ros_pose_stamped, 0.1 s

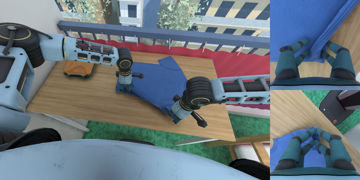R 292 -160 63, -3 -3 -100, -67 74 0, 0, tips 18 -6 133, 19 9 133, -19 3 133, -19 -6 132. L 444 102 21, 0 0 -100, -100 0 0, 35, tips 19 26 131, 19 -26 131, -19 -25 131, -19 26 131. Base. Head 8 60. Camera 120 9 562, 49 7 -87, 14 -99 0
right_pose: {position: {x: 0.2915, y: -0.1601, z: 0.0631}, orientation: {x: 0.361, y: -0.932, z: 0.007, w: 0.019}}
right_gripper: {position: 0.0000}
right_thumb: {thumb_x: 0.0181, thumb_y: -0.0055, thumb_z: 0.1325}
right_index: {index_x: 0.0186, index_y: 0.0094, index_z: 0.1329}
right_middle: {middle_x: -0.0186, middle_y: 0.0035, middle_z: 0.1326}
right_ring: {ring_x: -0.0186, ring_y: -0.0058, ring_z: 0.1323}
left_pose: {position: {x: 0.4435, y: 0.1023, z: 0.0207}, orientation: {x: -0.708, y: 0.706, z: 0.001, w: 0.002}}
left_gripper: {position: 0.0351}
left_thumb: {thumb_x: 0.0186, thumb_y: 0.0255, thumb_z: 0.1309}
left_index: {index_x: 0.0186, index_y: -0.0258, index_z: 0.1313}
left_middle: {middle_x: -0.0186, middle_y: -0.0254, middle_z: 0.1307}
left_ring: {ring_x: -0.0186, ring_y: 0.0259, ring_z: 0.1308}
base: {forward: 0.0000, left: 0.0000, turn_left: 0.000}
head: {pan: 0.141, tilt: 1.048}

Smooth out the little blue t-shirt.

right_pose: {position: {x: 0.2915, y: -0.1602, z: 0.0633}, orientation: {x: 0.361, y: -0.932, z: 0.007, w: 0.019}}
right_thumb: {thumb_x: 0.0183, thumb_y: 0.0240, thumb_z: 0.1129}
right_index: {index_x: 0.0186, index_y: -0.0323, index_z: 0.1012}
right_middle: {middle_x: -0.0186, middle_y: -0.0357, middle_z: 0.1000}
right_ring: {ring_x: -0.0186, ring_y: 0.0334, ring_z: 0.1016}
left_pose: {position: {x: 0.4436, y: 0.1024, z: 0.0207}, orientation: {x: -0.708, y: 0.706, z: 0.001, w: 0.002}}
left_gripper: {position: 0.0349}
left_thumb: {thumb_x: 0.0185, thumb_y: 0.0258, thumb_z: 0.1308}
left_index: {index_x: 0.0186, index_y: -0.0257, index_z: 0.1313}
left_middle: {middle_x: -0.0186, middle_y: -0.0252, middle_z: 0.1307}
left_ring: {ring_x: -0.0186, ring_y: 0.0260, ring_z: 0.1307}
base: {forward: -0.0001, left: -0.0001, turn_left: 0.000}
